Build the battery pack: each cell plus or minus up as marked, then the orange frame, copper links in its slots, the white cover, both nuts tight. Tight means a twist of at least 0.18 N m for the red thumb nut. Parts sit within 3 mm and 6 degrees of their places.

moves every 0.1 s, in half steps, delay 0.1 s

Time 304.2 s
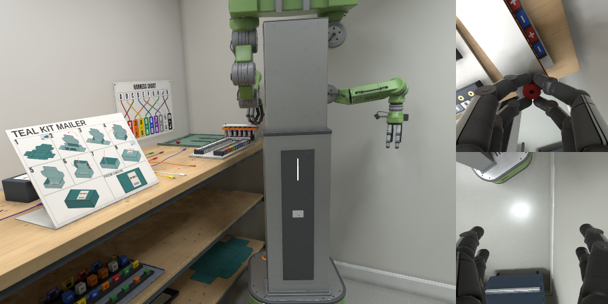C513 R688584629500600500550500586126t518426647i518574647m482574647r482426647e612524643 L534565730500600500581500559009t518513646i518488646m482489646r482512646e521526658

Lt500501500m500498500
Lt500499500
L498498499500492500500m500501500
L498498499500454500500
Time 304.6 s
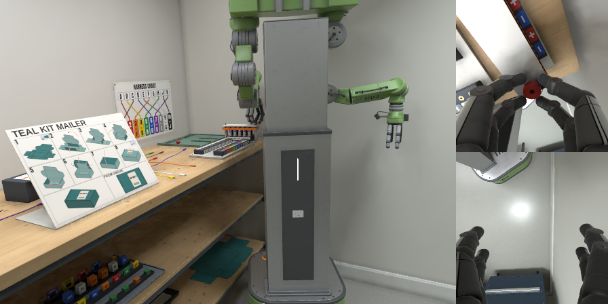C513 R688584629500600500550500586126t518426647i518574647m482574647r482426647e612524643 L534565730500600500581500559013t518515646i518485646m482485646r482514646e521526658

L499500498500412500500
L501500498500394500500
L501500498500390500500
L501500498501390498500
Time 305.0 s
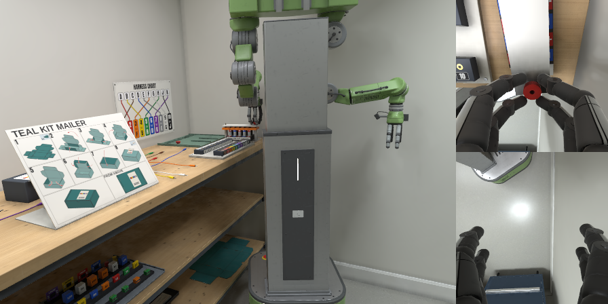C513 R688584629500600500550500586126t518426647i518574647m482574647r482426647e612524643 L533565730500600500538500592013t518514646i518485646m482486646r482514646e521523657

L501500498501388498500e499488496
L498498499500388500500
L498498499500390500500
L499500498500390500500
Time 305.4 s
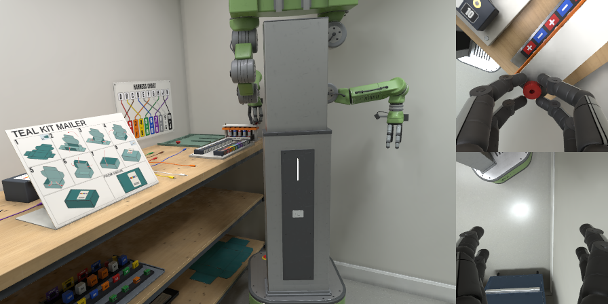C513 R688584629500600500550500586126t518426647i518574647m482574647r482426647e612524643 L533565730500600500448500585013t518514646i518485646m482486646r482514646e521518656

L499500498500390500500
L500498500501390498500e500488500
L500498500501388498500
L500500500501390498500e500498500
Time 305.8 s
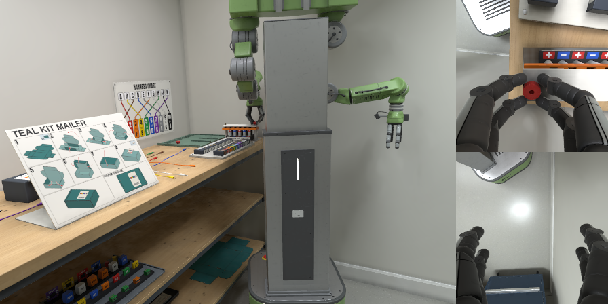C513 R688584629500600500550500586126t518426647i518574647m482574647r482426647e612524643 L534565730500600501402500519013t518514646i518485646m482486646r482514646e520515655

L499500498498388499500e499502502
L499500498498388499500e499502502
L498498499500390500500e500500500
L500500500500390500500e500500500
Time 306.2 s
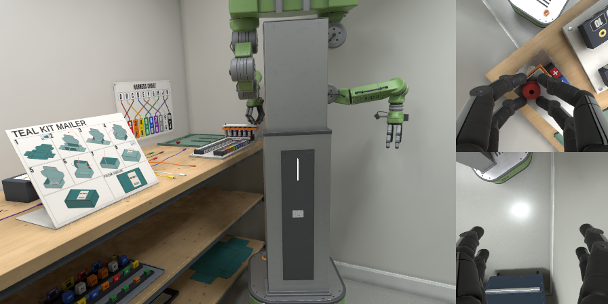C513 R688584629500600500550500586126t518426647i518574647m482574647r482426647e612524643 L533565730500600500420500440013t518514646i518485646m482486646r482514646e520515655

L501500498501390498500e500500500
L499498498501388498500e500498500
L498498499500388500500e500500500
L498500499500390500500e499500502
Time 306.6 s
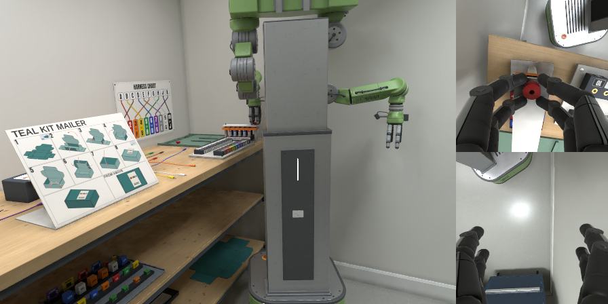C513 R688584629500600500550500586126t518426647i518574647m482574647r482426647e612524643 L533565730501600500481500402013t518514646i518485646m482486646r482514646e520515655

L501500498500390500500e500502500
L501500498500388500500e500502500
L499500498500388500500t500498500i500502500m500502500r500498500e500500500
L498498499501388498500t500496500i500504500m500504500r500496500e500500500
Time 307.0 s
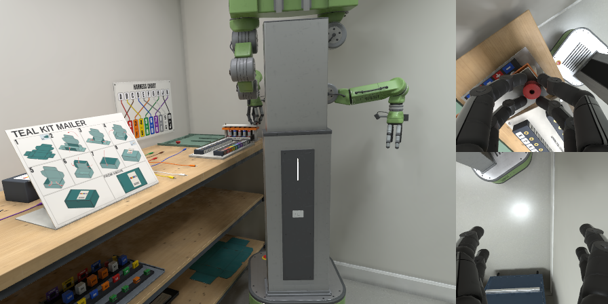C513 R688584629500600500550500586126t518426647i518574647m482574647r482426647e612524643 L534565730500600500568500426013t518514646i518485646m482486646r482514646e520515655

L498498499501388498500t500496500r500496500e500498500
L501500498500390500500t500496500i500504500m500504500r500496500e500498500
L501500498500396500500t500496500i500504500m500504500r500496500e500498500
L498500499500436500500t500496500i500504500m500504500r500496500
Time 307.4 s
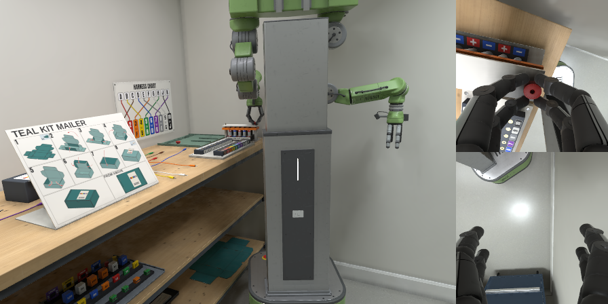C513 R688584629500600500550500586126t518426647i518574647m482574647r482426647e612524643 L533565730500600500600500491005t518510646i518489646m482489646r482510646e520515655

L498498499500476500500t500495500i500504500m500504500r500495500
Li500504500m500505500
Lt500497499i500504499m500504499r500496499
L499500498500510500500t500493497i500510496m500511496r500490496
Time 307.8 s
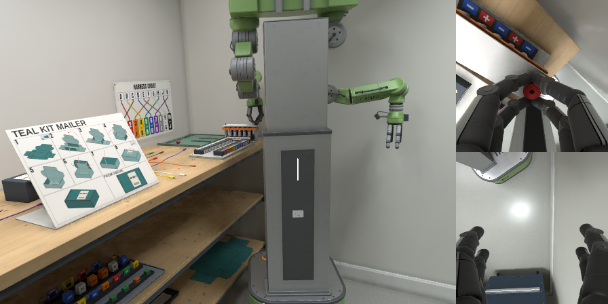C513 R688584629500600500550500586126t518426647i518574647m482574647r482426647e612524643 L534565730500600500598500520000t519506647i518492647m482492647r482507647e520515655

L499500498500548500500t500491496i500512494m500512494r500487494
L498500499500588500500
Re500498500 L500500500500608500500i500512494m500512494e501522504
L500498500500610500500t500491496i500513494m500513494r500486493
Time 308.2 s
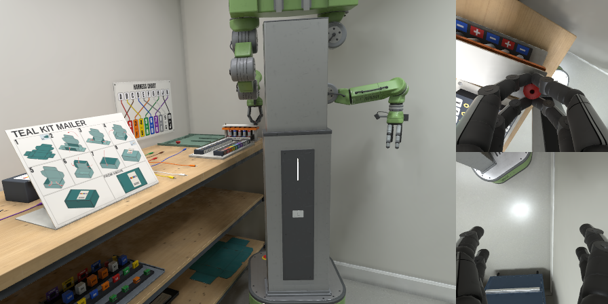C513 R688584629500600500550500586126t518426647i518574647m482574647r482426647e612524643 L533565730500600500597500476000t519505647i518493646m482494646r482506647e521517656

L499498498500610500500t500490495i500515493m500514493r500485492
L498500499500612500500m500515493r500484492
L500500500500612500500
L501498498500612500500
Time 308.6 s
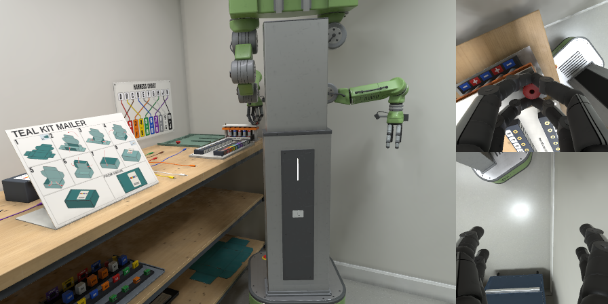C513 R688584629500600500550500586126t518426647i518574647m482574647r482426647e612524643 L533565730500600500547500412000t519504646i518493646m482495646r482506647e521521657

L499498498500610500500
L498500499500612500500
L498500499500612500500
L499498498500612500500e500502500
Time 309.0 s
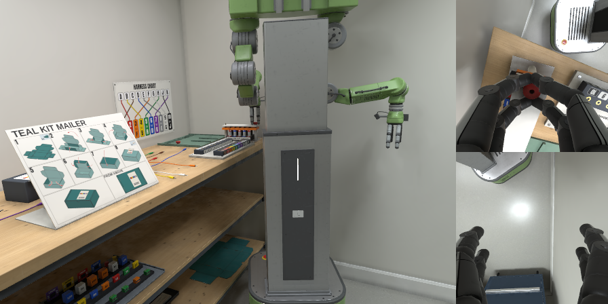C513 R688584629500600500550500586126t518426647i518574647m482574647r482426647e612524643 L533565730500600500466500406000t519504646i518493646m482495646r482506646e521524657

L499498498500610500500t499490495
L499500498500610500500e500500500
L499500498502612501500
Re500502500 L499498498502612501500e501498498
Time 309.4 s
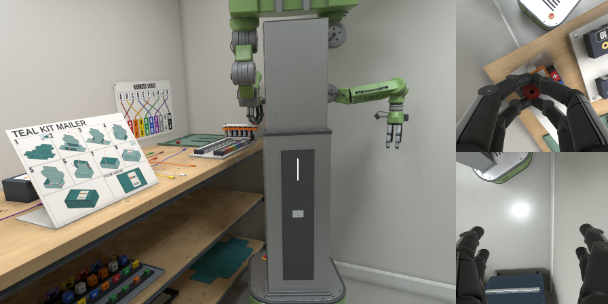C513 R688584629500600500550500586126t518426647i518574647m482574647r482426647e612523643 L533565730500600500408500462000t519504646i518493646m482495647r482505646e521525657

L501498498500610500500
Re500502500 L499500498500610500500e499496502
L498498499500612500500
L499498498500612500500
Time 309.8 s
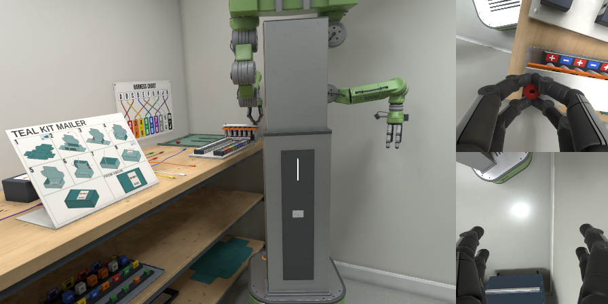C513 R688584629500600500550500586126t518426647i518574647m482574647r482426647e612523643 L534565730501600500406500533000t519504646i518493646m482495647r482506646e521524657

L499498498502612501500
L498498499502612501500
L498498499502610501500
L499498498500610500500
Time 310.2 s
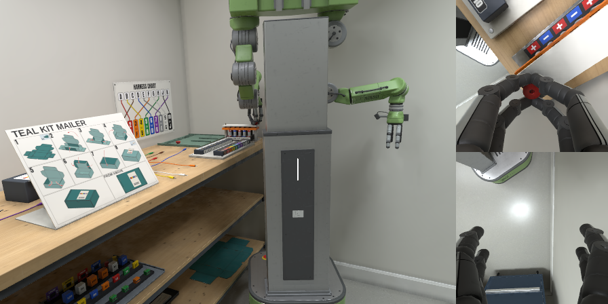C513 R688584629500600500550500586126t518426647i518574647m482574647r482426647e612523643 L534565730501600500462500592000t519504646i518493646m482495647r482506646e521527658

L499498498499612502500
L498498499502612501500
L498498499500610500500t500495497i500510495m500509495r500490495
L499498498500602500500t500503499i500500498m500499498r500501498
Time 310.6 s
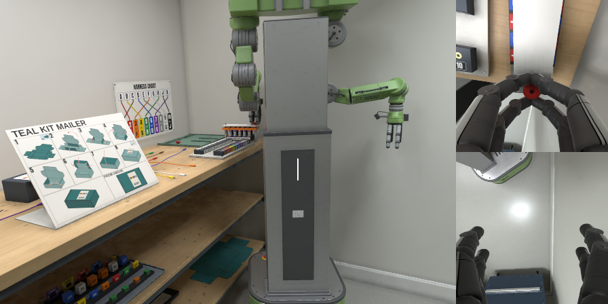C513 R688584629500600500550500586126t518426647i518574647m482574647r482426647e612523643 L534565730500600500552499585000t519504646i518493646m482495647r482506647e521531660

L499498498500564500500t500509500i500493500m500492500r500508500
L498498499500524500500t499509500m500492500r500508500
Li500494501m500492501r500507501
Lm500496501
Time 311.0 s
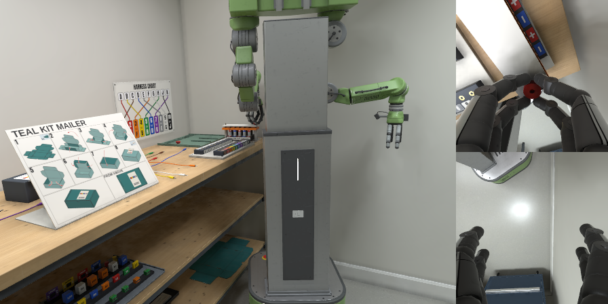C513 R688584629500600500550500586126t518426647i518574647m482574647r482426647e612523643 L533565730500600500581500559007t519512646i518489646m482489646r482511646e521531660

L501500498r500501500
hold
L499502498500492500500
L498502499500454500500
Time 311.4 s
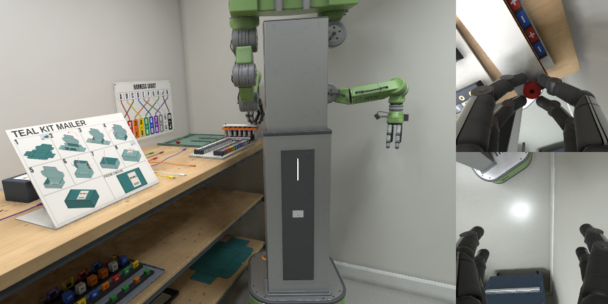C513 R688584629500600500550500586126t518426647i518574647m482574647r482426647e612523643 L533565730500600500580500561012t518514646i518486646m482485647r482514646e521531660

L498500499500412500500
L501498498500392500500
L501498498500388500500
L499498498500390500500
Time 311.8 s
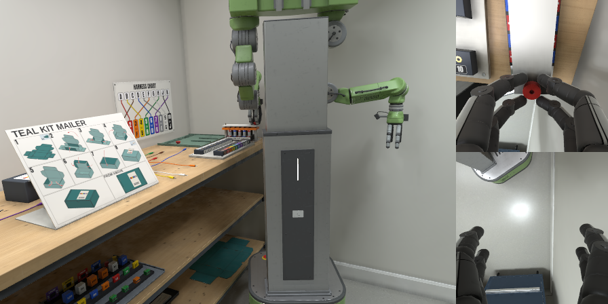C513 R688584629500600500550500586126t518426647i518574647m482574647r482426647e612523643 L534566730500600500528500596012t518514646i518486646m482485647r482514646e521528659

L498500499500390500500
L498500499500390500500
L499500498500390500500
L501498498500388500500
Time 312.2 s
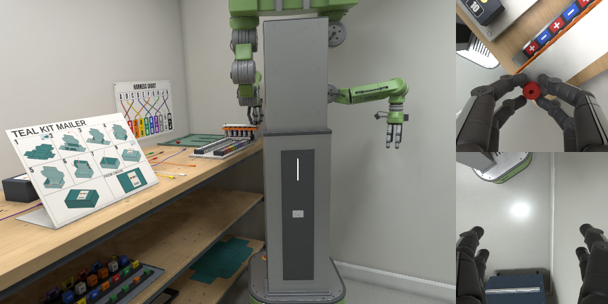C513 R688584629500600500550500586126t518426647i518574647m482574647r482426647e612523643 L533566730500600500448500585012t518514646i518486646m482485647r482514646e521523657

L500498500500388500500
L500500500500390500500
L499500498500390500500
Re500502500 L499498498500390500500e498470491
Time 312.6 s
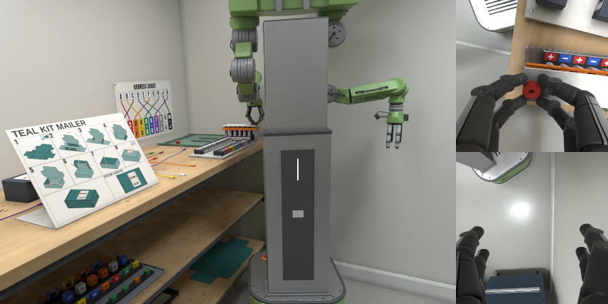C513 R688584629500600500550500586126t518426647i518574647m482574647r482426647e612523643 L534566730500600500402500519012t518514646i518486646m482485647r482514646e521519656

L498498499500390500500e500482494
L500500500500390500500
L501500498500388500500e501500498
L499498498500390500500
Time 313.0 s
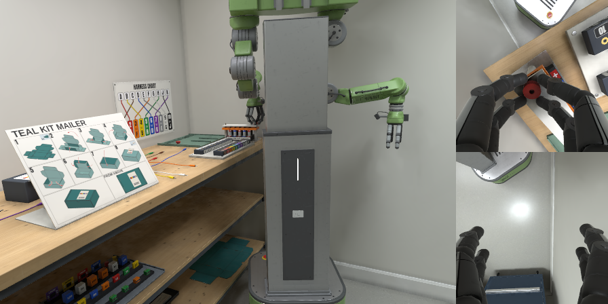C513 R688584629500600500550500586126t518426647i518574647m482574647r482426647e612524643 L534566730500600500420500440012t518514646i518486646m482485647r482514646e520514656

Re500500500 L498500499500390500500e501504498
L498498499500390500500e500504500
L500500500500388500500e500504500
L500498500502388501500e501500498
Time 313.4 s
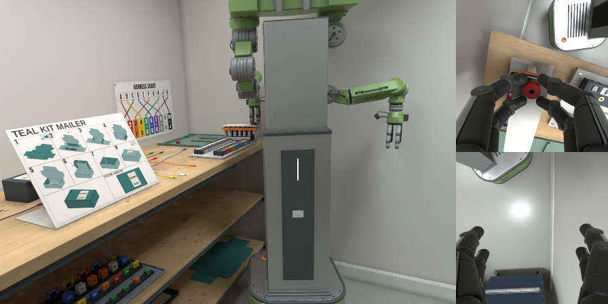C513 R688584629500600500550500586126t518426647i518574647m482574647r482426647e612524643 L533565730500600500502500400012t518514646i518486646m482485647r482514646e520515656

L499500498500390500500e499500498
L499498498501388498500e500500500
L500500500501388498500t500498500i500503500m500504499r500498500e500500500
L500500500500390500500t500496500i500505500m500506499r500495500e500502500
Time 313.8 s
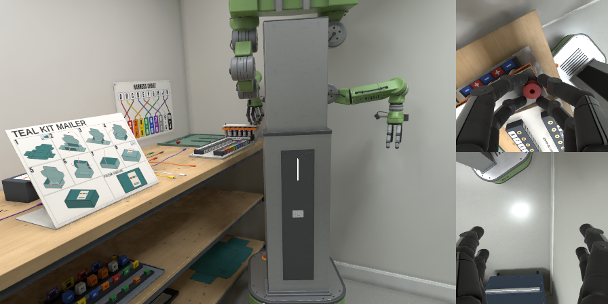C513 R688584629500600500550500586126t518426647i518574647m482574647r482426647e612524643 L533565730501600500568500427012t518514646i518486646m482485647r482514646e520515655

L499498498500390500500m500506500
Re500498500 L499498498500390500500t500496500i500505500m500505500r500495500e501500498
L501500498500396500500t500496500i500505500m500504500r500495500
L500500500500434500500i500505500m500505500r500495500
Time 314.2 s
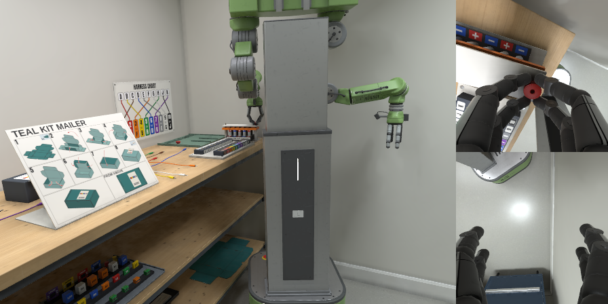C513 R688584629500600500550500586126t518426647i518574647m482574647r482426647e612524643 L533566730500600500600500500002t518510646i518491647m482492647r482509647e520514655

Lt500496500r500501500
Lt500499499i500503498m500504498r500497498
Lt500495497i500507496m500508495r500492496
L500500500500508500500t500494496i500510494m500510494r500489495
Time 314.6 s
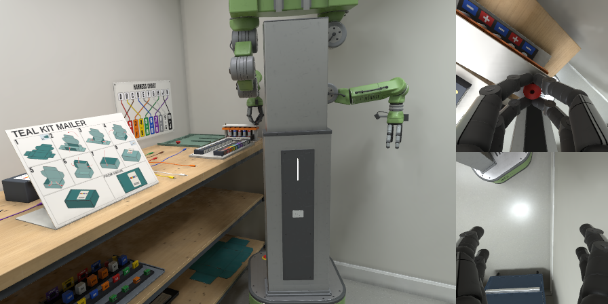C513 R688584629500600500550500586126t518426647i518574647m482574647r482426647e612524643 L533565730500600500598500520000t518508646i518494647m482493647r482507646e520513655

L500498500500546500500t500494497
L498498499500588500500i500509496
L499498498500608500500t500494498i500510496m500510496r500489496
L499498498500610500500t500493497i500511495m500511495r500488494
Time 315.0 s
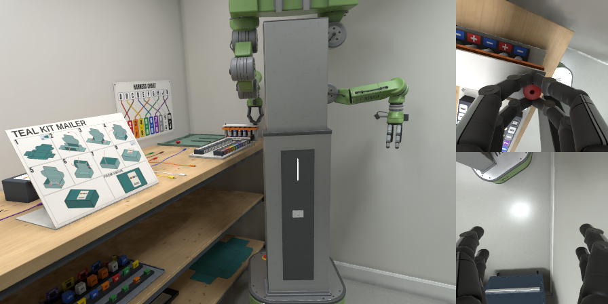C513 R688584629500600500550500586126t518426647i518574647m482574647r482426647e612524643 L533566730500600500597500476000t518507645i518495646m482494646r482506646e520515655

L500498500500610500500t500492497i500513494m500513494r500486494
L499498498500612500500t500492496i500514493r500486493
L499498498500612500500
L499500498500612500500
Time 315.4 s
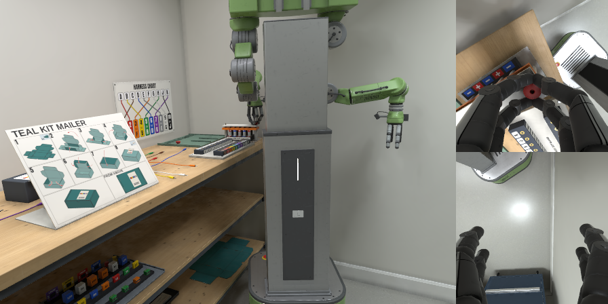C513 R688584629500600500550500586126t518426647i518574647m482574647r482426647e612524643 L533566730500600500538500407000t518506645i518495646m482495646r482506646e521519656

L498500499500612500500
L499498498500612500500
L499498498500610500500
L498500499500610500500
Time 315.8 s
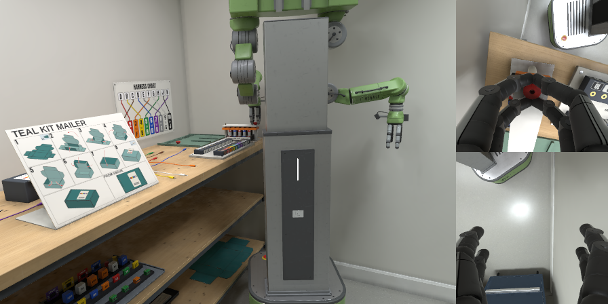C513 R688584629500600500550500586126t518426647i518574647m482574647r482426647e612524643 L534565730500600500466500406000t518505645i518496645m482495646r482506646e521521656

L498498499500610500500
L498498499500612500500m500513494
L498500499500612500500e500504500
L498498499500612500500
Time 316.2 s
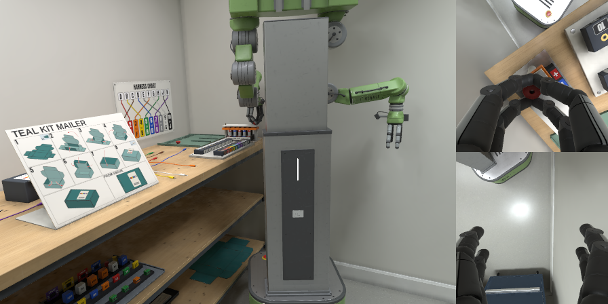C513 R688584629500600500550500586126t518426647i518574647m482574647r482426647e612524643 L534566730500600500407500462000t519505644i518497645m482495646r482506646e521525657

L498498499500610500500e500500500
L498500499502610501500
Re500502500 L498500499502612501500e501498498
L500498500500612500500
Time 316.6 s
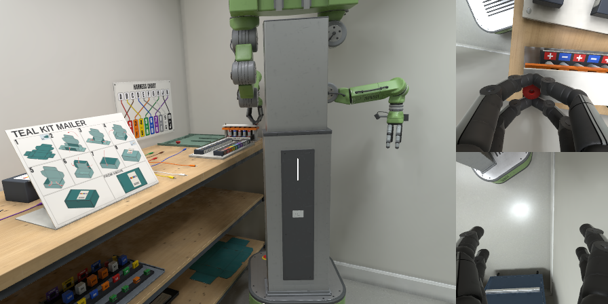C513 R688584629500600500550500586126t518426647i518574647m482574647r482426647e612523643 L533566730500600501410500543000t519505645i518497645m482495646r482506646e521525657

Re500502500 L500498500500610500500e500496500
L498500499500612500500
L499498498502612501500
L499498498502610501500
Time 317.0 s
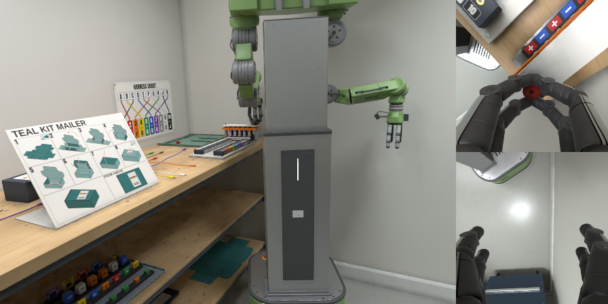C513 R688584629500600500550500586126t518426647i518574647m482574647r482426647e612524643 L533566730501600500472500596000t518505645i518497645m482495646r482506646e521525658

L500500500500610500500
L498498499500612500500
L498498499502612501500t500497499i500507497m500506497r500494497
L498498499502604501500t500504501i500496500m500497500r500503500
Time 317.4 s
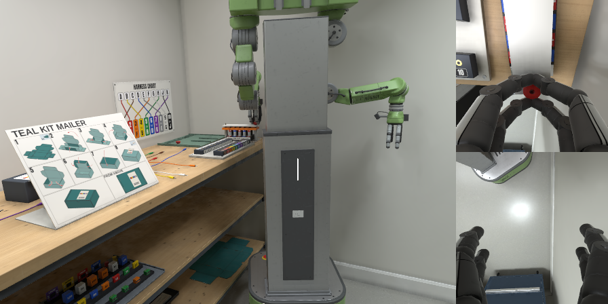C513 R688584629500600500550500586126t518426647i518574647m482574647r482426647e612524643 L534566730501600500552500585000t518505645i518497645m482497645r482503645e521528659

L498498499500564500500t500509502i500490502m500490502r500510502
L498498499500522500500i500489502m500488502r500511502
Lt500507502i500489502m500488502r500511502
Lt500503501i500495501m500492501r500506501
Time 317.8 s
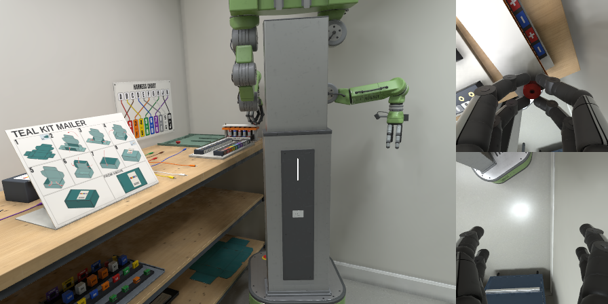C513 R688584629500600500550500586126t518426647i518574647m482574647r482426647e612524643 L533565730500600500581499559009t519513646i518488647m482488647r482512646e521530659

Lt500501500m500498500r500501500
L501500498i500501500m500501500
L501502498500492500500
L501502498500454500500
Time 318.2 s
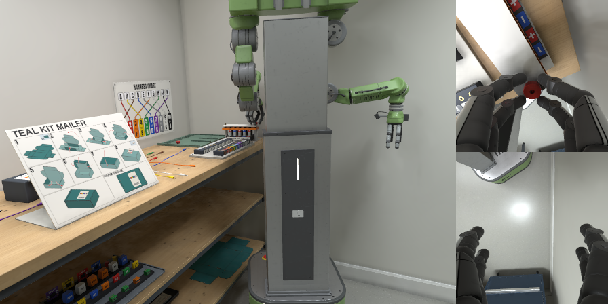C513 R688584629500600500550500586126t518426647i518574647m482574647r482426647e612524643 L533566730500600500580499560013t519515647i518485647m482484647r482515647e521530659

L499500498500412500500
L498498499500394500500
L498498499500390500500
L501500498501390498500
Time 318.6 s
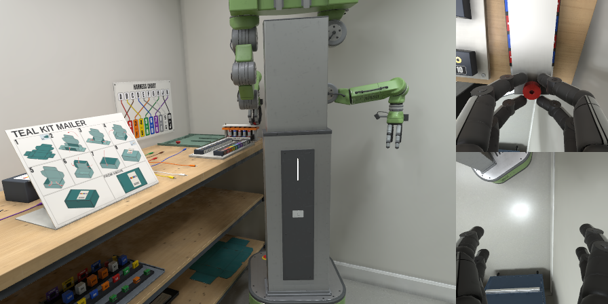C513 R688584629500600500550500586126t518426647i518574647m482574647r482426647e612524643 L533566730500600500519500598013t519515647i518486647m482485647r482515647e521527658

L501500498501388498500
L498498499500388500500
L498498499500390500500
L499500498500390500500
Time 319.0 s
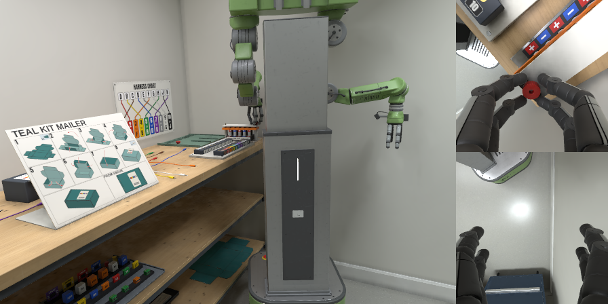C513 R688584629500600500550500586126t518426647i518574647m482574647r482426647e612524643 L533566730500600501440500580013t519515647i518486647m482485647r482515647e521522657

L501500498498388499500
L501500498501390498500
L498500499500390500500
L498498499500390500500
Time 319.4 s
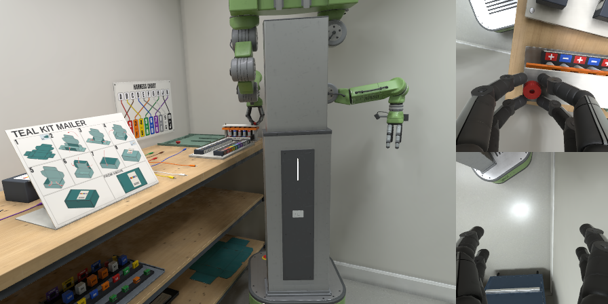C513 R688584629500600500550500586126t518426647i518574647m482574647r482426647e612524643 L533566730500600500402500519013t519515647i518486647m482485647r482515647e521519656

L500498500501388498500
L499500498501388498500
L499500498500388500500e501492498
L499500498500390500500e500500500
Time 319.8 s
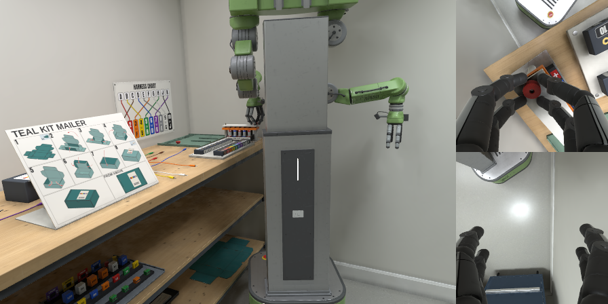C513 R688584629500600500550500586126t518426647i518574647m482574647r482426647e612524643 L533566730500600500427500431013t519515647i518486647m482485647r482515647e520514655

L500498500500390500500e500500500
L500498500501390498500e499500502
L500500500501388498500e500500500
L499500498500388500500e500500500
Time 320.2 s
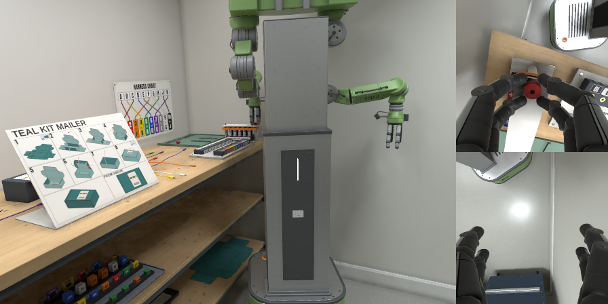C513 R688584629500600500550500586126t518426647i518574647m482574647r482426647e612524643 L534566730500600500491500400013t519515647i518486647m482485647r482515647e520514655

L499498498500390500500e500502500
L499498498500390500500e500500500
L498498499501388498500t500497500i500504500m500504500r500497500e499502502
L500500500501388498500t500495500i500506500m500506500r500495500
